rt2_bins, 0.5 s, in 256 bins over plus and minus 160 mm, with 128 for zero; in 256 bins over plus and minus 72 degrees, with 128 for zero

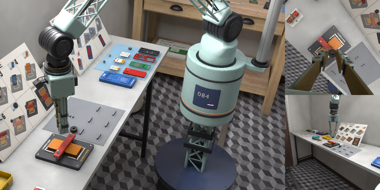R 775 -436 124, -2 0 -100, -75 -67 1, 29. Camera 1781 153 1051, -79 -23 -56, -32 94 7

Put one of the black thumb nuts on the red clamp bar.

0 172 138 105 128 128 135 226
